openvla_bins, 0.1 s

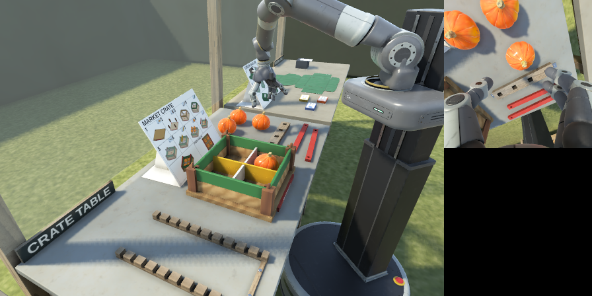R 217 -250 1390, 9 85 51, 84 -34 42, 104, tips 0 -64 176, 30 62 178, 0 63 178, -30 125 157. Base. Camera 677, -2 -86 -51

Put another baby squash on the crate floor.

129 136 139 128 127 127 174 128 128 128 128 128 128 128 128 128 128 128 128 128 128 128
